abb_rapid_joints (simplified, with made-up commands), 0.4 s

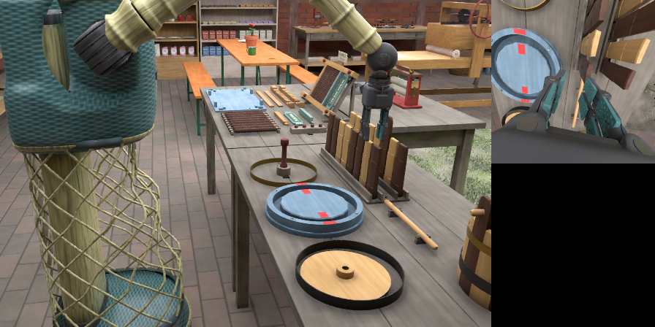R joints 126 -3 -11 81 14 -47 -100, 871 -290 236, -1 0 -100, 100 -7 -1, 34. Torso joints 723. Base. Camera 329 -1619 666, 10 93 -36, 99 -11 1
MoveAbsJ [126.4,-2.6,-10.9,81.2,13.6,-47.5,-99.9], v10, fine, tool0;
g_MoveTo 34.1;
Set_torso [723.0];
Set_base [0.0,0.0,0.0];

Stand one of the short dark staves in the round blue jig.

MoveAbsJ [123.7,-1.8,-8.9,76.7,10.8,-48.1,-104.7], v80, fine, tool0;
Set_base [0.3,0.0,0.0];
